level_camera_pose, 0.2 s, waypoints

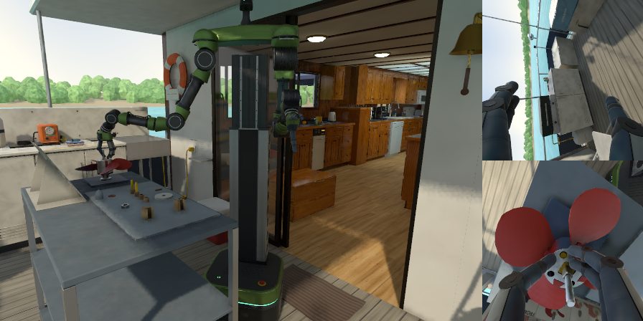R -780 309 1670, 1 100 -1, 97 -2 -25, 18, tips 0 -18 146, 12 17 147, -12 17 147. L 225 125 1182, -1 37 -93, 1 93 37, 126, tips 0 75 145, 12 -74 147, -12 -74 147. Base. Camera 456, 0 20 98, 100 0 0
R305577668501600499597498475018t500500500i500500500m500500500 L556531545499537407501593537126t500500500i500500500m500500500 B500500500

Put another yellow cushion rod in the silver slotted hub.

R305572667501600499597498475018t500499500 L556531545499537407500593537126
